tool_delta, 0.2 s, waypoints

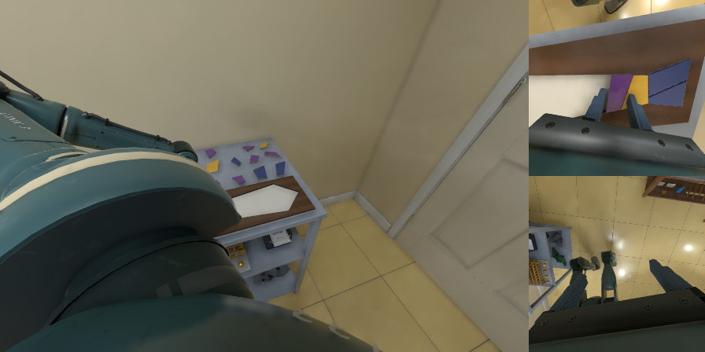R 393 206 -113, 0 100 0, 62 0 -78, 110. L -201 466 382, 0 100 0, -100 0 5, 37. Base. Head 52 40. Camera 502, 0 64 77, 100 0 0

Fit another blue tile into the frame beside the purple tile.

L499499490500500499500
